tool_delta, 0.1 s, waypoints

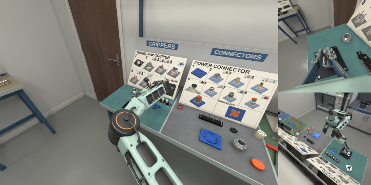R -35 497 638, -64 59 49, 59 -2 80, 13. Base. Camera 605, 0 59 81, 100 0 0

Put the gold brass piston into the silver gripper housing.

R499501501500500500487 B500500500
